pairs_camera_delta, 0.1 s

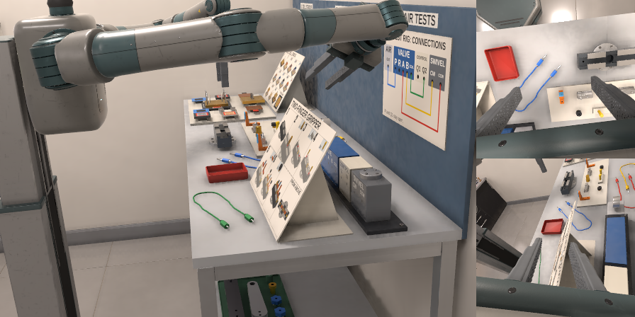R 212 -206 1350, -46 38 80, 88 31 36, 50. L -55 -277 1842, 6 95 31, -15 -30 94, 128. Base. Camera 1450, -6 -95 -31

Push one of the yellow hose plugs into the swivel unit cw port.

R: position x=+17 y=+16 z=+40 rotation rx=+5.0 ry=+8.6 rz=+6.5 | L: position x=+0 y=+0 z=+0 | base forward=+0 left=+0 turn_left=+0.0
